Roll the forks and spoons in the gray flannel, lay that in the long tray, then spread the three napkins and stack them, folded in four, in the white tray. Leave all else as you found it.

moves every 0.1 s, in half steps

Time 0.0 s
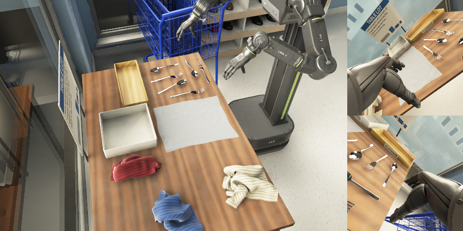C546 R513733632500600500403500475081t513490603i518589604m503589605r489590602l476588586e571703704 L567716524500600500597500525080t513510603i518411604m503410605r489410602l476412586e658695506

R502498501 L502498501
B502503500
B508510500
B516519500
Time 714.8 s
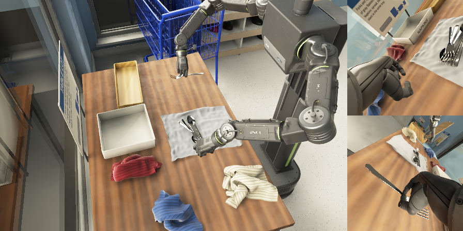C546 R509758572501600500508500400000t515530590i516544592m505538554r491535548l482535544e556673628 L526746429500600500600500490008t515476590i515445591m505463562r492466556l482467550e608665398

R509490429499536502500e486486491
R509490429497536501500e478482484
R509490429497536501500
R508490431498536499500
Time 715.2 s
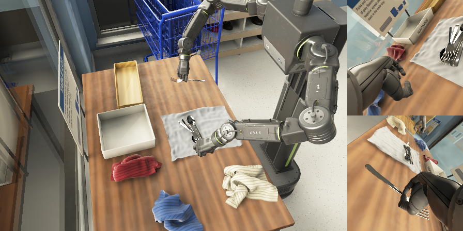C546 R510756559500600500484500401000t515530590i516544592m505538554r491535548l482535544e553670626 L526746429500600500600500490008t515476590i515445591m505463562r492466556l482467550e608666398

R509490429500536500500e466478468
R509492429500536500500e466484463
R511492428500536500500
R512494426498536499500
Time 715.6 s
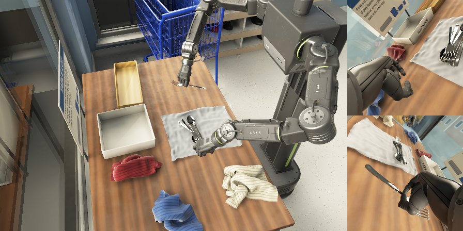C546 R511755547501600501464501407000t515530590i516544592m505538554r491535548l482535544e548667621 L526746429500600500600500490008t515476590i515445591m505463562r492466556l482467550e608665398

R511496428498536499500
R509498427497536501500
R509498429499538502500
R507496429499538502500
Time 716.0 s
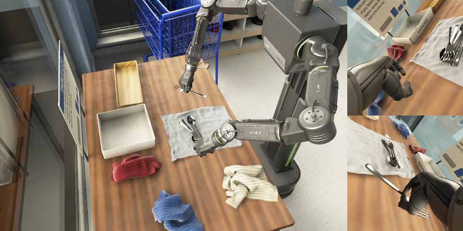C546 R513755535501600500446501416000t515530590i516544592m505538554r491535548l482535544e546675617 L526746429500600500600500490008t515476590i515445591m505463562r492466556l482467550e608665398

R507496429499538502500
R509496429499536502500e482544446
R509498429499536502500
R509498429499536502500
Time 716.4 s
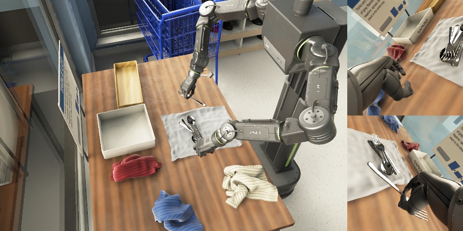C546 R513755523501600500430500429000t515530590i516543592m505538554r491535548l482535544e544683608 L526746429500600500600500490008t515476590i515445591m505463562r492466556l482467550e608666398

R510498430499536502500t500505498
R511498428499536502500
R513500428499532502500
R513500428502528501500e486528415
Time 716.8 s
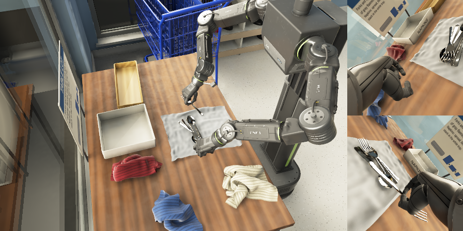C546 R515755510500600500417500445000t515530590i516544592m505538554r491535548l482535544e541690597 L526746429500600500600500490008t515476590i515445591m505463562r492466556l482467550e608666398

R512500430504524501500e483514412
R512500430505520504500e485508411
R514502431505516504500e491510413
R516502432505512504500
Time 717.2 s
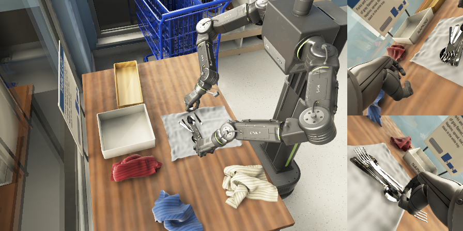C546 R516755498499600502410500456000t515531590i516544592m505538554r491535548l482535544e539692582 L526746429500600500600500491008t515476590i515445591m505463562r492466556l482467550e608666398

R516504434505512504500 L501498503
R514504437505510504500
R513510447503510503500
R509514459503508503500
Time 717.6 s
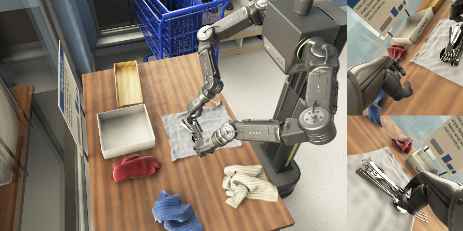C546 R518756488498600505408500461000t515531591i516544592m505538554r491535548l482535544e540695569 L526746429500600500600500491008t515476590i515445591m505463562r492466556l482467550e608666398

R506522475
R504526489
R503530497
R501530503
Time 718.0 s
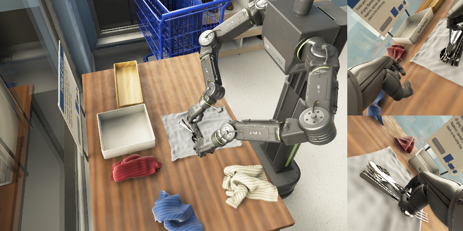C546 R519761484498600506407500463000t515531591i516544592m505538554r491535548l482535544e542698564 L526746429500600500600500490008t515476590i515445591m505463562r492466556l482467550e608666398

R501526503e504506493
R501524503
R502518501
R502514501
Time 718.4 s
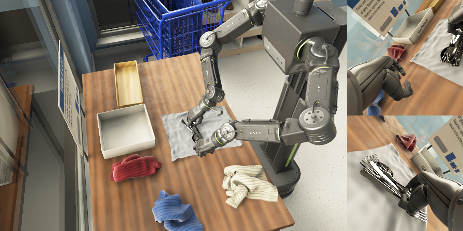C546 R519765484497600506407500463000t515530591i516544592m505538554r491535548l482535544e542699563 L526746429500600500600500490008t515476590i515445591m505463562r492466556l482467550e608666398

R503510503
hold
hold
hold
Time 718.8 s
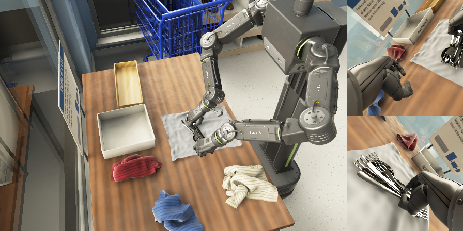C546 R519766484497600506407500463000t515531590i516544592m505538554r491535548l482535544e543700563 L526746429500600500600500490008t515476590i515445591m505463562r492466556l482467550e608666398

hold
Rt500503498
Rt500501500i500499500
R499502502t500499500i500501500
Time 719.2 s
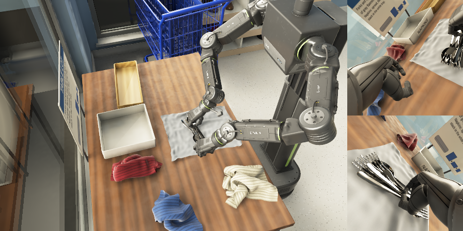C546 R519766484497600506407500463000t515530590i516544592m505538554r491535548l482535544e543700563 L526746429500600500600500490008t515476590i515445591m505463562r492466556l482467550e608666398

Rt500499500i500502500
Rt500498500i500503500
Rt500497500i499503500
Rt500493502i499507500m500500501r500500501l500500501
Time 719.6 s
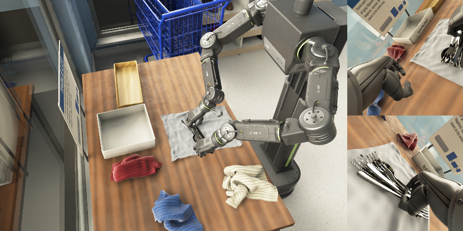C546 R519767484497600506407500463001t515528590i516547592m505538554r491535548l482535544e543700563 L526746429500600500600500490008t515476590i515445591m505463562r492466556l482467550e608666398

Rt500493501i499507500m500499504l500500502
Rt500495500m500500505r500499505l501498504
Rt500499499m500500505
Rt500502500m500500504r500500503l500500502
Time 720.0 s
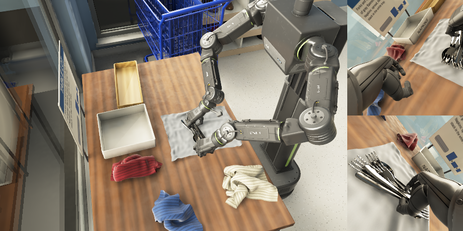C546 R519767484497600506407500463011t514522591i515553592m505537559r491534552l482533547e543700563 L526746429500600500600500490008t515476590i515445591m505463562r492466556l482467550e608666398

Rt500503500m500499503r500500502l500500501
Rl500500501
Rm500500501r500500502l501499502
Rl500500501
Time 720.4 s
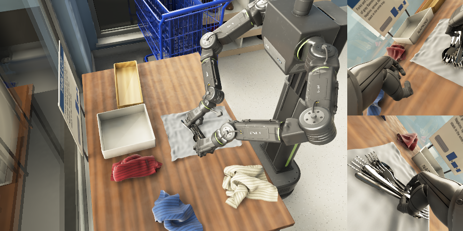C546 R519767484497600506407500463008t514525591i515554592m505537562r491534554l482533549e543700563 L526746429500600500600500490008t515476590i515445591m505463562r492466556l482467550e608666398

Rr500500501l500500501
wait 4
R501498504
hold
hold
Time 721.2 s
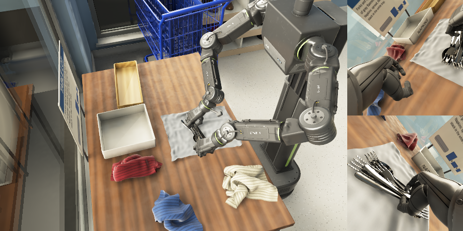C546 R519767484497600506407500463008t514525591i515554592m505537562r491534555l482533550e543700563 L526746429500600500600500490008t515476590i515445591m505463562r492466556l482467550e608666398

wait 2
R501496503
R501490503
R501482503
R501474503
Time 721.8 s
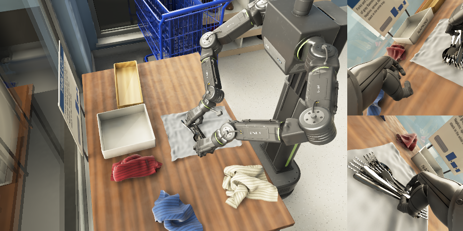C546 R519766484497600506407500463008t514525591i515554592m505537562r491534555l482533550e543699564 L526746429500600500600500490008t515476590i515445591m505463562r492466556l482467550e608666398

R503470503
R501468504
R496466511
R487464521498498499500
